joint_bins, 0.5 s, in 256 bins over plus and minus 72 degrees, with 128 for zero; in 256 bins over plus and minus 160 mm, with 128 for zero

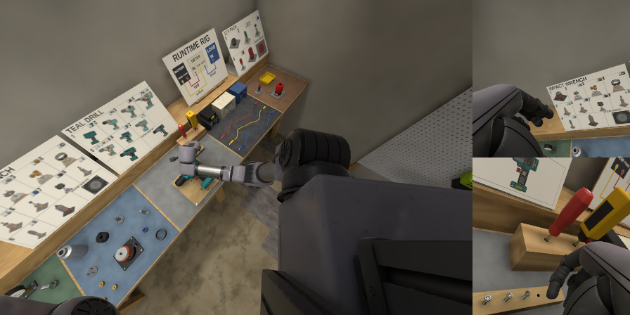R joints 8 13 79 -22 -76 75, 468 -467 922, 0 0 -100, 31 -95 0, 8, tips 15 30 108, 22 63 110, 5 43 74, -11 40 66, -27 37 59. L joints 83 -23 67 162 115 -170, 620 -50 1498, 0 0 -100, -100 0 0, 96, tips 15 12 123, 26 -105 124, 5 -106 125, -16 -106 122, -40 -102 103. Torso joints 789. Base. Head -83 62. Camera 168 -63 1723, 6 -46 -89, -99 -12 0

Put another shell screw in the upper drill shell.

142 128 100 124 129 148 22 128 128 128 128 128 128 128 128 128 128 128 128 128 128 128 128 128 128 128 128 128 255 128 128 128 128 128 128 128 128 128 128 128 128 128 128 128 128 128 128 128 128 128
